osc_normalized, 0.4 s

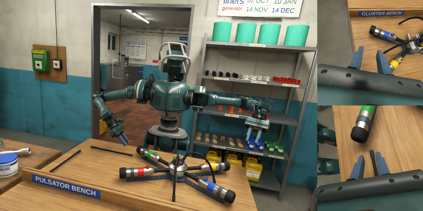R 348 -202 87, 1 66 -75, 100 -6 -4, 28. L 421 503 258, 65 -26 -71, -36 -93 1, 32. Base. Camera 1449 230 633, -95 -21 -24, -23 97 8

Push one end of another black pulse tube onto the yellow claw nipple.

[-0.002, 0.030, -0.157, 0.005, -0.056, 0.050, 0.49, 0.000, 0.000, 0.000, 0.000, 0.000, 0.000, 0.42, 0.000, 0.000, 0.000]
